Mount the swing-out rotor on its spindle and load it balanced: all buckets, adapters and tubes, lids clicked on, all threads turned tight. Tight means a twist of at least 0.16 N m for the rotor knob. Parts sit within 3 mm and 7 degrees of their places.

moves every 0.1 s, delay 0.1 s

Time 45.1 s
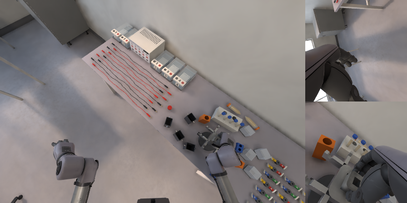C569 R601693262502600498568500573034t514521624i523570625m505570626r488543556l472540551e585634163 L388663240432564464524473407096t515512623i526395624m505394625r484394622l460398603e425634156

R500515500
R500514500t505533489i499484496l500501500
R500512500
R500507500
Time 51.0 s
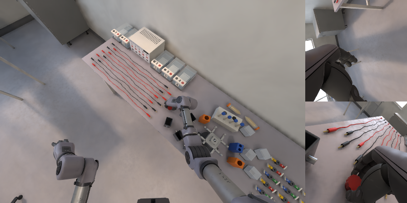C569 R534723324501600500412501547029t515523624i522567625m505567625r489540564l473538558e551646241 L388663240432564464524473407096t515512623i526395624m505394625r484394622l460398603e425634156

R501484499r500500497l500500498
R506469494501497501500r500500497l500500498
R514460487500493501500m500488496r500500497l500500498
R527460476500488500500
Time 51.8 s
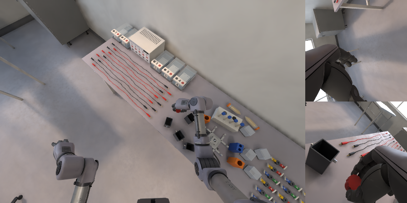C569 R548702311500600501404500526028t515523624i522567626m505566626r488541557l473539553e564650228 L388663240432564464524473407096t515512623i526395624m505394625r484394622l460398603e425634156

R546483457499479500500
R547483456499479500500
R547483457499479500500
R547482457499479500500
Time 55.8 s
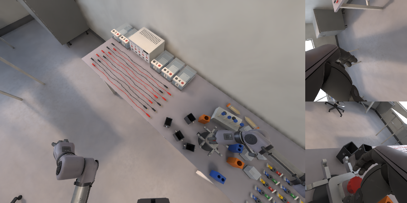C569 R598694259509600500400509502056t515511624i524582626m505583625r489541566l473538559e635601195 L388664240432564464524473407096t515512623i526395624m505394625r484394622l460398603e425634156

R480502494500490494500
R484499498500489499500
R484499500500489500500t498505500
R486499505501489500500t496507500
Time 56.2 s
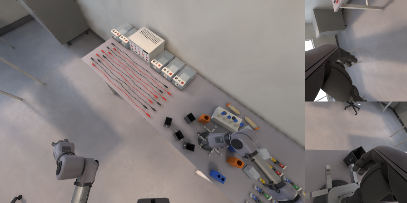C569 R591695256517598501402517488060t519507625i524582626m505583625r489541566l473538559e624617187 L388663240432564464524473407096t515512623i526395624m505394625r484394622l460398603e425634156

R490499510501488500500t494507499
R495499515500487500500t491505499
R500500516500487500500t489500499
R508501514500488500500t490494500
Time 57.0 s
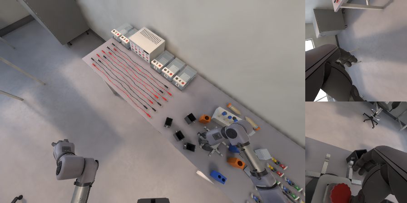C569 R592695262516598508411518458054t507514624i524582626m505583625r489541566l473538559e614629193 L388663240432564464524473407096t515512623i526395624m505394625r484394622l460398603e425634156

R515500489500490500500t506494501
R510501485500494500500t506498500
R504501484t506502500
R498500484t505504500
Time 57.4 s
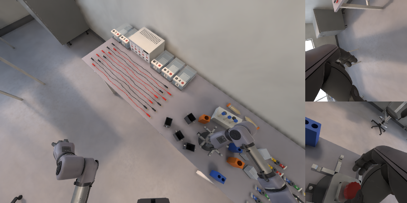C569 R597695257515598509416518448064t513503624i524582626m505583625r489541566l473538559e619624192 L388663240432564464524473407096t515512623i526395624m505394625r484394622l460398603e425634156

R492500486t503507500
R487500491t501508500
R484501496t499509500
R483500503t497509500
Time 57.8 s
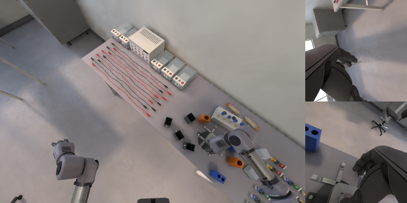C569 R594695252516598509416518448062t520505624i524582626m505583625r489541566l473538559e620621189 L388663240432564464524473407096t515512623i526395624m505394625r484394622l460398603e425634156

R484500509500499501500t495509500
R488500516t492506500
R494501520t490501500
R503501519t491495500
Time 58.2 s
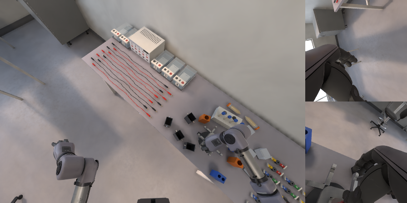C569 R589695255515599509416517448046t519521624i524582626m505583625r489541566l473538559e613629189 L388663240432564464524473407096t515512623i526395624m505394625r484394622l460398603e425634156

R510501517t493490501
R515500511t496487501
R518500505t500485501
R518500498t503487500
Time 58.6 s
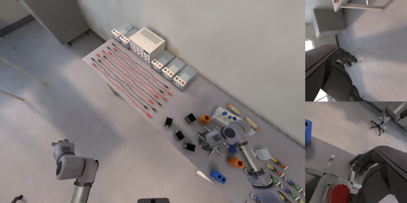C569 R591695261514599509417517448050t508517624i524582626m505583625r489541566l473538559e611632193 L388663240432564464524473407096t515512623i526395624m505394625r484394622l460398603e425634156

R517500492t507490500
R512501487t508496500
R505501485t507501501
R497500485t505504501
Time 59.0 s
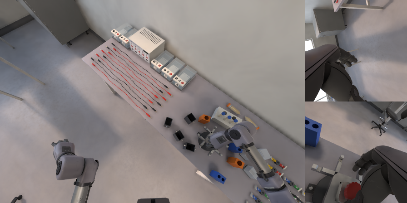C569 R597695257515598509417517448064t513503624i524582626m505583625r489541566l473538559e618625193 L388663240432564464524473407096t515512623i526395624m505394625r484394622l460398603e425634156

R492500487t504506501
R488500491t502508500
R484500496t500509500
R483500502t497510500
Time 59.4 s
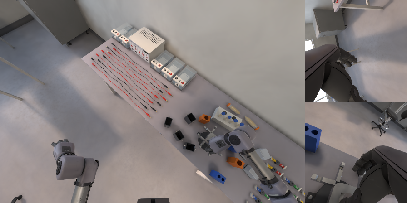C569 R594695253515598509416517448062t521505625i524582626m505583625r489541566l473538559e620622189 L388663240432564464524473407096t515512623i526395624m505394625r484394622l460398603e425634156

R484500509t494509500
R488500516t492506500
R494501520t491502500
R503501519t490496500
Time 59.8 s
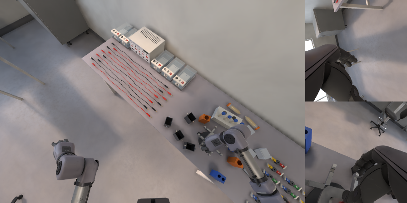C569 R588695255515599509416517448046t520521624i524582626m505583625r489541566l473538559e613629189 L388663240432564464524473407096t515512623i526395624m505394625r484394622l460398603e425634156

R510501516t492491500
R515500512t495487500
R518500506t500484500
R519500498t503486500
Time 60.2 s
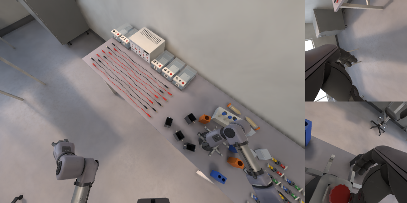C569 R591695261514599509417517448049t508518623i524582626m505583625r489541566l473538559e611632193 L388663240432564464524473407096t515512623i526395624m505394625r484394622l460398603e425634156

R516500493t506489500
R510501493t508495501
Rt507500501
R501500500t505503501
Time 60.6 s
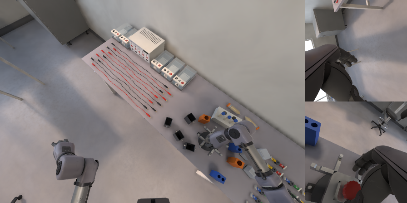C569 R596695259515599509417517448063t513504624i524582626m505583625r489541566l473538559e617626193 L388663240432564464524473407096t515512623i526395624m505394625r484394622l460398603e425634156

Rt503505500
Rt502506500
R500500498t501506500
R500500493t500506500
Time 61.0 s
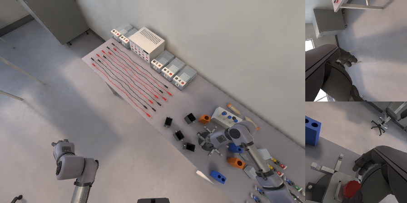C569 R597695259515598509417517448061t516506624i524582626m505583625r489541566l473538559e618626193 L388663240432564464524473407096t515512623i526395624m505394625r484394622l460398603e425634156

R500500487t500507500
R497500484t500508500
R491500486t500509500
R486501490t500510500
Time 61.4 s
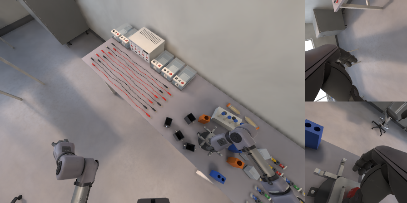C569 R597695254515598509417518448061t517506624i524582626m505583625r489541566l473538559e620622191 L388663240432564464524473407096t515512623i526395624m505394625r484394622l460398603e425634156

R482501495t498511500
R482500502t496511500
R483500509t494507500
R489500516t493502500
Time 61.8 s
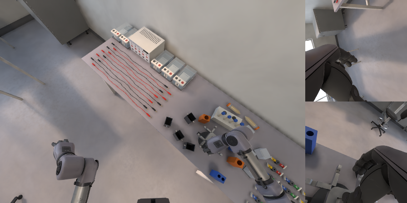C569 R591695253515599509416517448049t520518624i524582626m505583625r489541566l473538559e617625188 L388663240432564464524473407096t515512623i526395624m505394625r484394622l460398603e425634156

R495500518t493497500
R503500518t494493500
R509500516t496489500
R514500511t499486501
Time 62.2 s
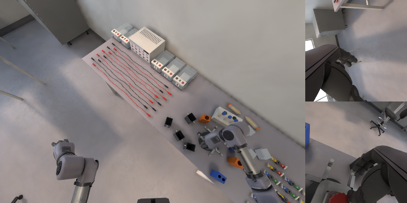C569 R589696259514599509416517448043t512524623i524582626m505583625r489541566l473538559e610632191 L388663240432564464524473407096t515512623i526395624m505394625r484394622l460398603e425634156

R518500506t502484501
R519500498t504486500
R517500491t507490500
R511500486t508496500
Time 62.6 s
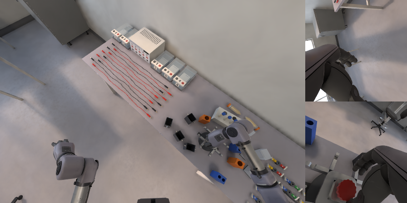C569 R595696260515598509417517447061t510506624i524582626m505583625r489541566l473538559e614629194 L388663240432564464524473407096t515512623i526395624m505394625r484394622l460398603e425634156

R504500485t506501501
R498500485t504504501
R492501487t502505500
R487501491t500506500
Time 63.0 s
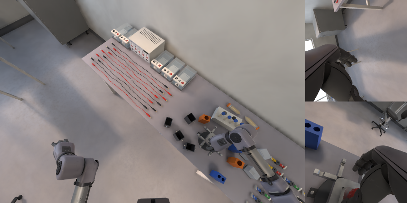C569 R597696254515598509417517448063t518504624i524582626m505583625r489541566l473538559e620622190 L388663240432564464524473407096t515512623i526395624m505394625r484394622l460398603e425634156

R484500496t499507500
R484500503t497509500
R484500509t494509500
R487500516t492507500
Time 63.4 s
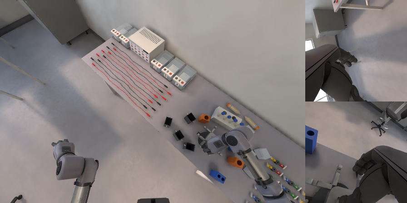C569 R591696252515598508416517448058t524509624i524582626m505583625r489541566l473538559e616625188 L388663240432564464524473407096t515512623i526395624m505394625r484394622l460398603e425634156

R492500520t488504500
R502501520t489497500
R510501517t492491500
R516500511t496488500
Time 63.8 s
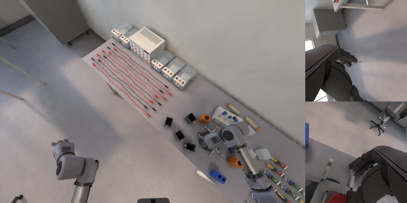C569 R589696259515599509416517448044t512523624i524582626m505583625r489541566l473538559e610632191 L388663240432564464524473407096t515512623i526395624m505394625r484394622l460398603e426634156

R518500506t500486500
R518500498t503487501
R517500493499499500500t507496501i500499500m500498500
R516498496496495504500t508505501m500499500
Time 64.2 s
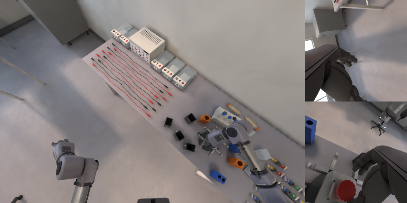C569 R595696260515599509417517447059t507508624i524582626m505583625r489541566l473538559e614630194 L388663240432564464524473407096t515512623i526395624m505394625r484394622l460398603e425634156

R514495503493490509500t507515500i500496500m500497500r500500499l500500499
R511494507493488510500t504521498i500493499m500494499r500500497l500500497
R509495506494490508500t503523496i499491499m500491498
R504497503497494505500t500496500i500501500m500499500r500499502l500500502
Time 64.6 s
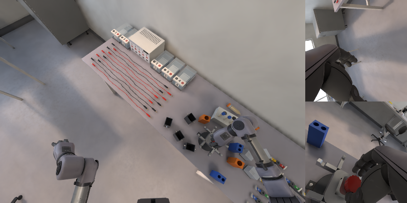C569 R600694261503600502424504436041t515521624i523576625m505577625r489541564l473538557e618627200 L388663240432564464524473407096t515512623i526395624m505394625r484394622l460398603e425634156

Rt500491501i500503501m500503501l500500503
Rt500489501
Rt500496500i500501500
R501500500t500501500
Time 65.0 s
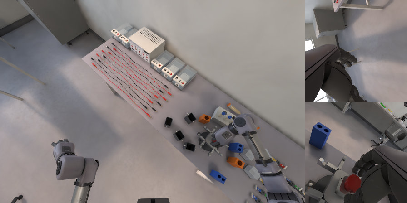C569 R600693262500600500426500433049t515514624i523578626m505578625r489540566l473538560e617628203 L388663240432564464524473407096t515512623i526395624m505394625r484394622l460398603e425634156

R501500500499501499500t500501500
R501501499t500503500i500498500m500498500
Rt500505500i500495500m500495500
Rt500505500
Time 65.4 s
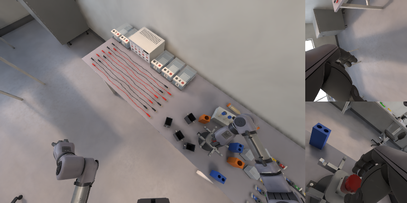C569 R601694261501600500425500434046t515516624i523577625m505577625r489540566l473538560e617628203 L388663240432564464524473407096t515512623i526395624m505394625r484394622l460398603e425634156

Rt500504500i500495500m500495500
Rt500504500i500495500m500495500
Rt500504500i500495500m500495500
Rt500504500i500495500m500495500
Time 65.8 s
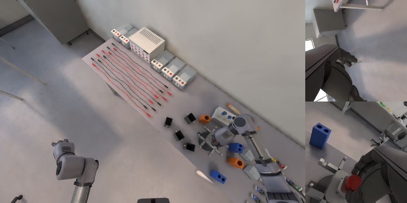C569 R601694261501600500425500434034t515521624i523570625m505570625r489540566l473538560e617628203 L388663240432564464524473407096t515512623i526395624m505394625r484394622l460398603e425634156

Rt500501500i499495500m500499500
Rt500508499i500496499m500496499r500501499
Rt502527492i499487496m500488495r500500498l500500498
R500500501t505542482i498479492m500480491r500500497
Rt506545478i498477491m500478489r500500497l500500497
R499499501500501500500t505545478i498475491m500476489r500500497
